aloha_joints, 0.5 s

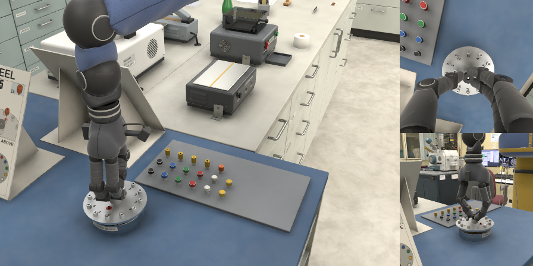R joints 84 5 -102 64 -76 0 50, 875 85 80, 0 0 -100, -16 99 0, 8, tips 0 -16 176, 15 9 176, -15 20 178. Torso joints 869. Base. Camera 491 667 659, 27 -79 -55, -95 -32 0
[1.461, 0.093, -1.777, 1.119, -1.328, -0.007, 0.877, 0.05, 0.000, -0.016, 0.176, 0.015, 0.009, 0.176, -0.015, 0.020, 0.178, 0.869, 0.000, 0.000, 0.000]

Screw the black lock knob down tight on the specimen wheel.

[1.519, 0.074, -1.903, 1.139, -1.240, 0.083, 1.366, 0.00, 0.000, 0.007, 0.164, 0.015, 0.003, 0.173, -0.015, -0.005, 0.167, 0.872, 0.000, 0.000, -0.001]
